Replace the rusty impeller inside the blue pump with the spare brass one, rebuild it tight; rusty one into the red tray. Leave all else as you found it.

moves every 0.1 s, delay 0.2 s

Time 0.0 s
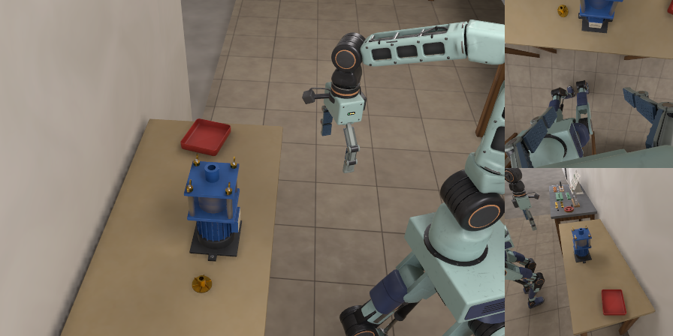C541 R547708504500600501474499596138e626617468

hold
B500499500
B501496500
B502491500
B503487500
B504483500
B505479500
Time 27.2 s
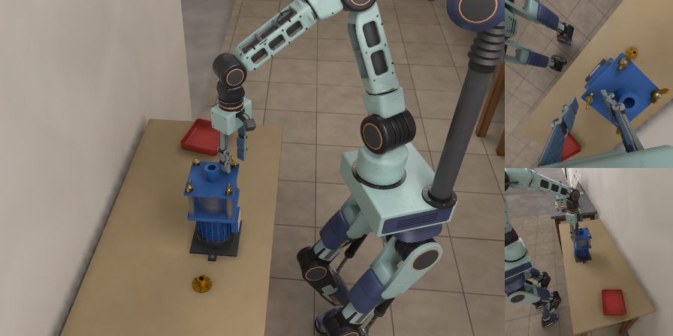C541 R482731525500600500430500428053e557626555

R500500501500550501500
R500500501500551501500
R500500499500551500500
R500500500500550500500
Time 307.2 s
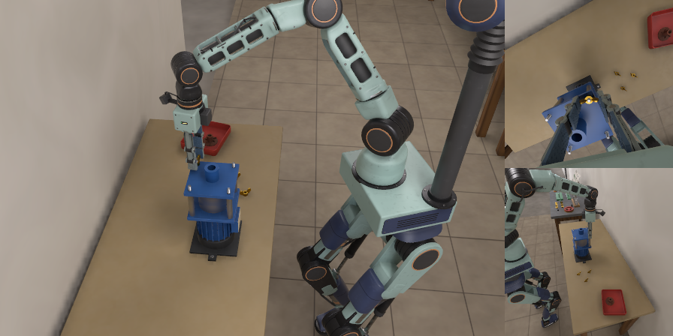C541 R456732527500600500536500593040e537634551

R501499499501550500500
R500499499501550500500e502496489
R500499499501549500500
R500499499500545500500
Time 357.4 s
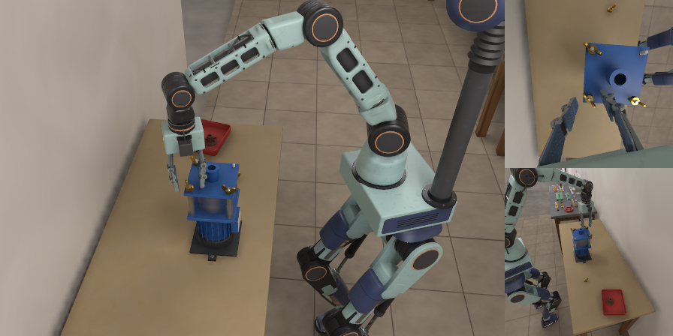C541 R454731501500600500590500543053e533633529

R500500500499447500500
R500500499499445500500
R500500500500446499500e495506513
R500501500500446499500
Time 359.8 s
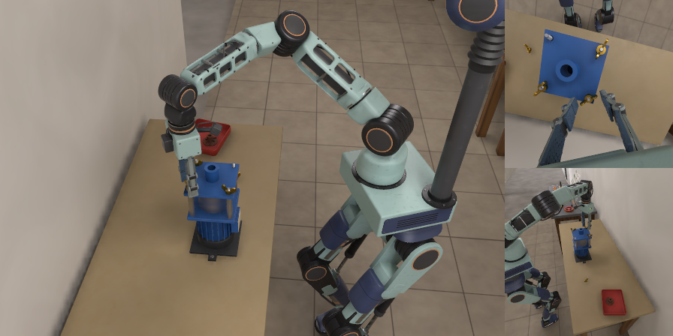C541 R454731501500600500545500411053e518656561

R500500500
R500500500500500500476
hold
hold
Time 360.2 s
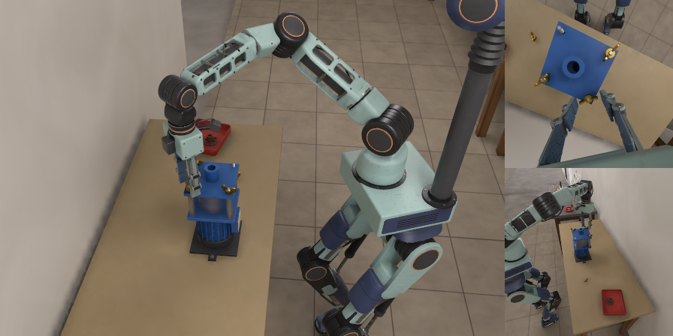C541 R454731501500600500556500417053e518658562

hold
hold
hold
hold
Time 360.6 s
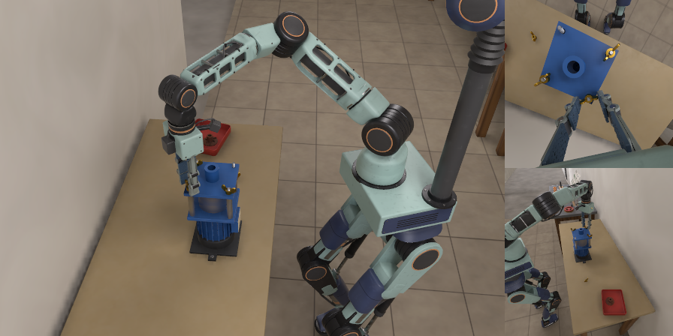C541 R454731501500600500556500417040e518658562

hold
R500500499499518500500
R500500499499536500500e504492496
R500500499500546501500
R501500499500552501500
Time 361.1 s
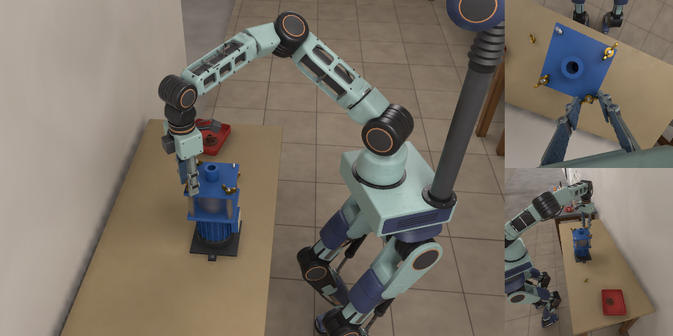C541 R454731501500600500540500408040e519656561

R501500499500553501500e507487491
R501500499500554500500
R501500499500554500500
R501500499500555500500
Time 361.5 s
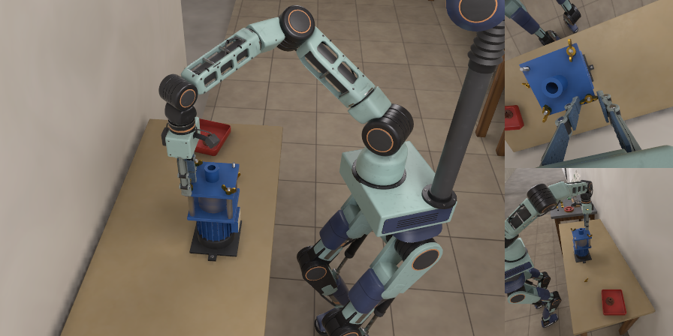C541 R454731501500600500465500406040e522650557

R500500499500554501500e506487488
R500500499500555501500
R500500499500554501500
R500500499500554501500
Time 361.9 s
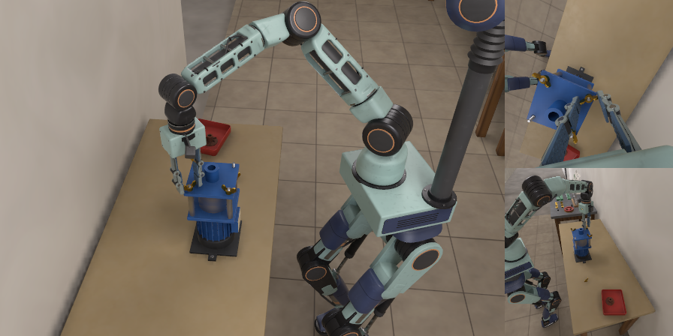C541 R454731501500600500411500454040e524645552

R500500499500555501500e507490487
R500499499501554501500
R500499499501554501500
R499499499501554501500
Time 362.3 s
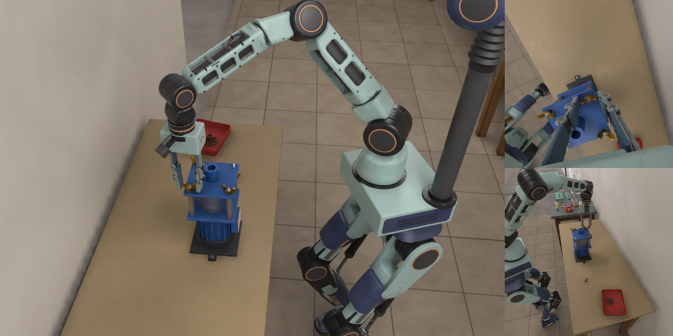C541 R454731501501600500406501533040e527640546

R499499499501554502500e506492487
R499499500501554502500
R499499500501555501500
R499499500502555501500
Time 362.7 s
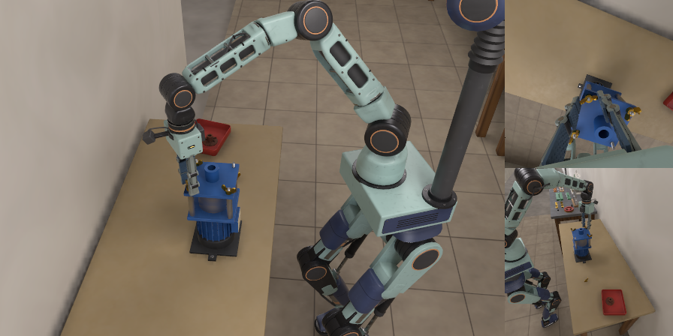C541 R454731501501600499460501591040e529637540

R499499500502555501500
R499499500501554501500e503497488
R499499500501554500500
R499499501501555500500
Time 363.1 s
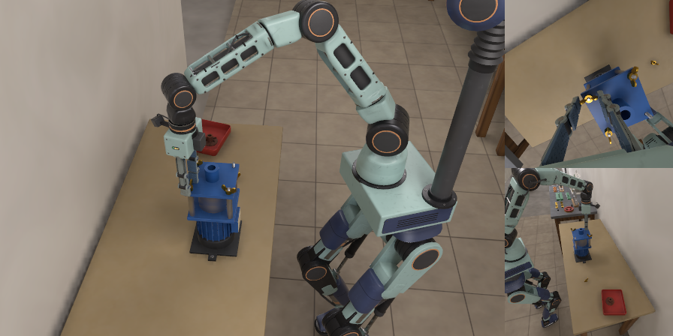C541 R454732501500600499540501591040e532634534

R499498501501554500500
R499498501501554500500
R499498501501554500500e501498490
R499498501501554500500
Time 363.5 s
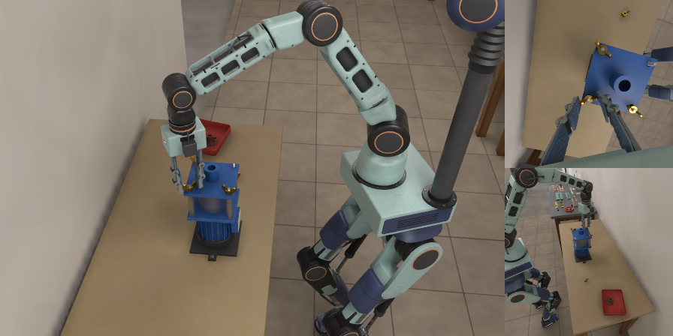C541 R454732501500600499595500532040e533633529

R500498501501554500500
R500498501500553500500
R500498501500546500500
R500498501500537500513
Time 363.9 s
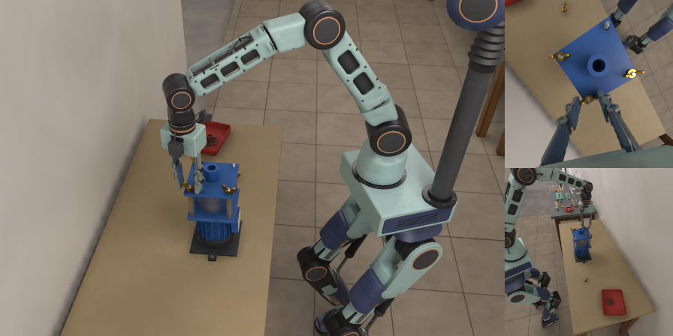C541 R454732501500600500588500453040e534632524

R500498501501521500500
R500499501501507500500
hold
R501501500500497499500
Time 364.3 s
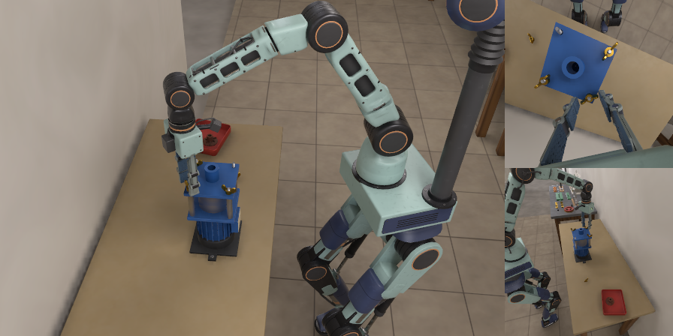C541 R454731501500600500552500414052e535631521

R501501500500483499500e498501507
R500501500500468500500
R500500500499458500500
R500500499499451500500
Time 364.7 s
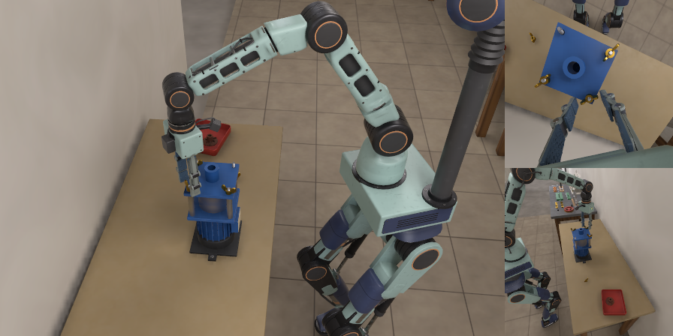C541 R454731501500600500560500420053e534632522

R500500500500449500500
R500500500500449500500
R500500499500449499500e496503512
R500500500500449499500
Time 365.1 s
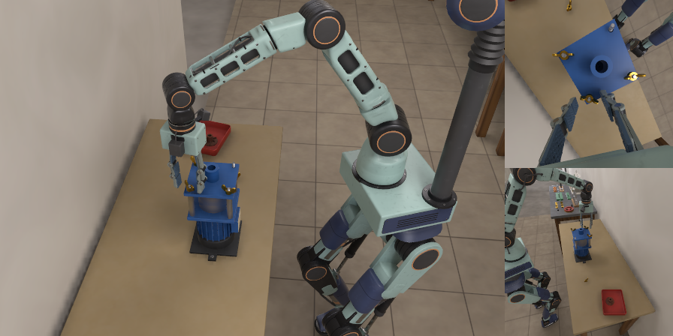C541 R454731501500600500598500478053e534632525

R500501501500449500500
R500500500500449500500
R500500500500448499500e496505513
R500500500500448499500
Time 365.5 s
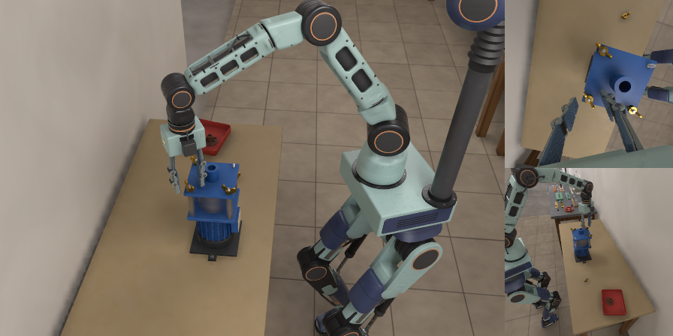C541 R454731501500600500586500552053e532633530

R500501500500448499500
R500500499499449500500
R500500500499448500500e496505514
R500500501500448499500
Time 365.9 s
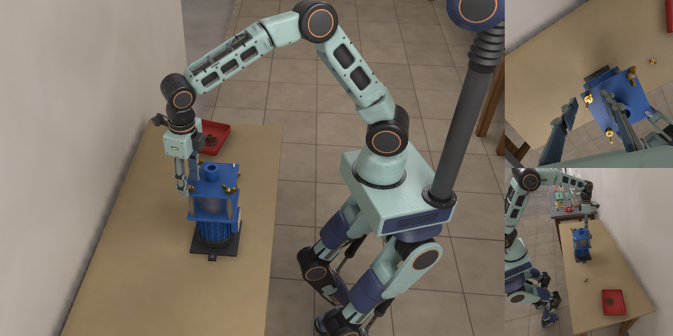C541 R454731501500600500514500599053e531635536

R500501500500448499500
R500501499500449500500e495507514
R501500500500449500500
R500500500500449499500
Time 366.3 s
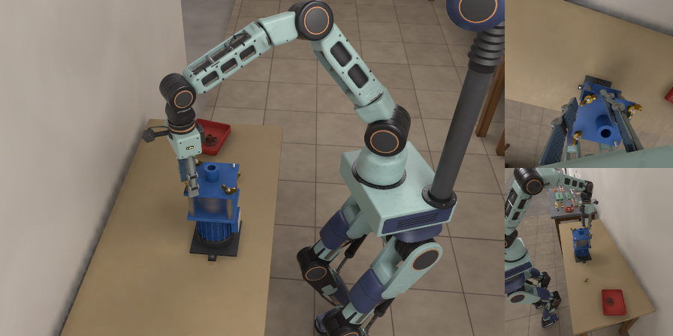C541 R454731501500600500448500586053e529637541

R500500499500449499500
R500500500500449500500e494510515
R500500500500449500500
R500501500499449499500
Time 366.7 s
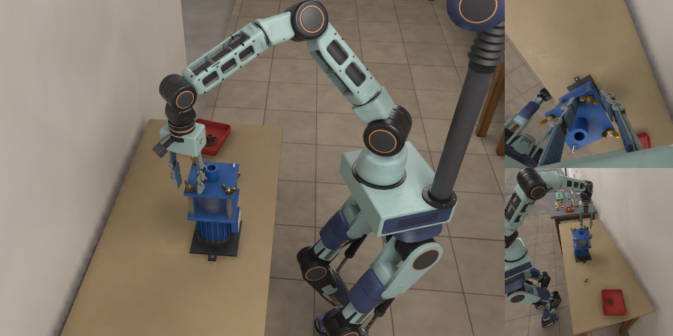C541 R454731501500600500403500525053e527641546

R500501499500448499500
R500500500500449499500
R500500500500448499500e492514514
R499500500500449500500
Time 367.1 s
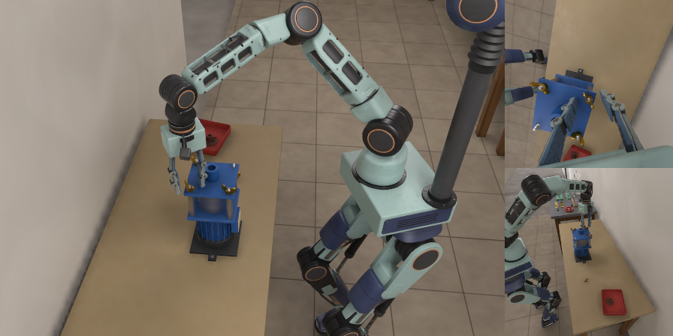C541 R454731501500600500414500450053e524645552

R500501500500449500500
R501500499500449499500
R500500500500448499500e492516511
R499500500499450499500
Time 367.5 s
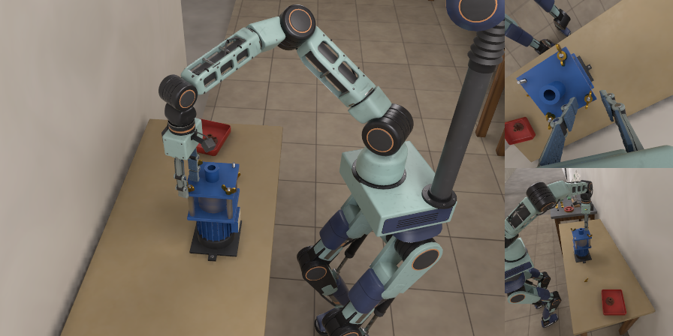C541 R454731501500600500474500403053e521651557

R500501500499457499500
R500500499500466500500
R501500500500481500500
R500500500500494500500
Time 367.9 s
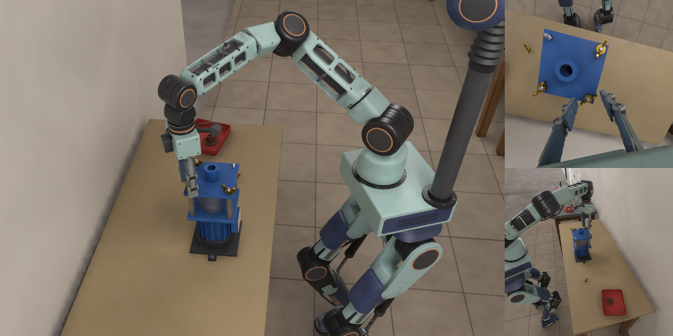C541 R454731501500600500545500411053e518657562

R500500500
R500500500500500500476
R500500500
hold
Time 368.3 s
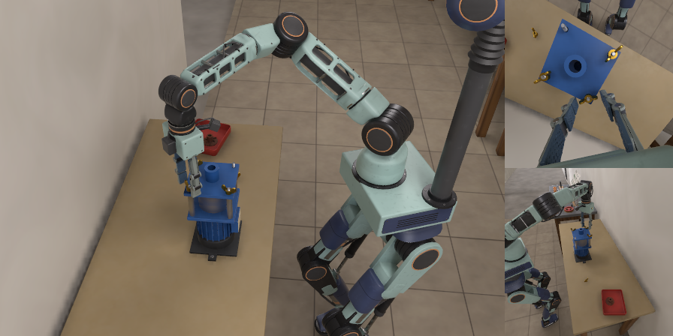C541 R454731501500600500560500420053e518658562

hold
hold
hold
hold
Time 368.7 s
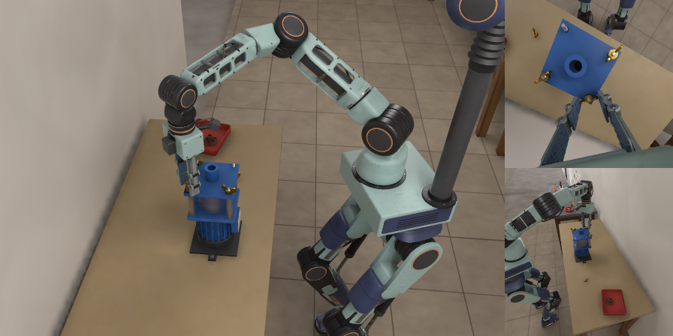C541 R454731501500600500560500420040e518658562

hold
R501500499500516500500e501498499
R501500499500533500500
R501500499500544500500
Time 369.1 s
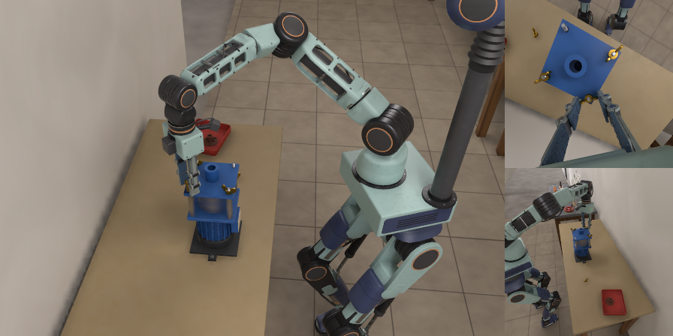C541 R454731501500600500557500418040e518658562

R501501499500550501500
R501501499501551501500e507487491
R501500499501551500500
R501500499500553500500
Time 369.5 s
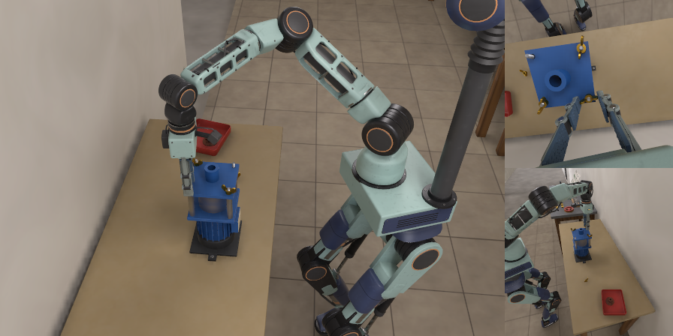C541 R454731501499600500485500401040e521652559

R501500499500553500500
R501500499500552500500e506488488
R501500499500552500500
R500500499501552501500
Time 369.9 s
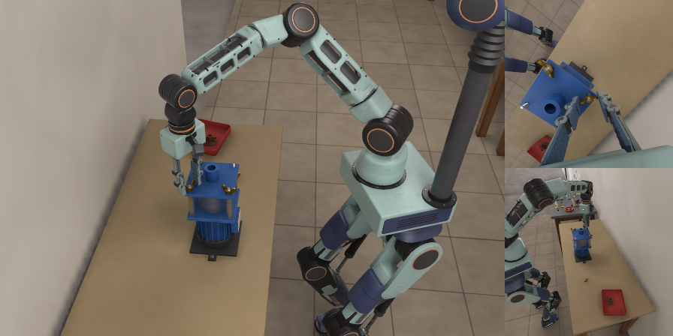C541 R454731501500600500426500433040e523647555

R500500499501552501500
R500500499500551501500e505491488
R500500499500553501500
R500500499500552501500
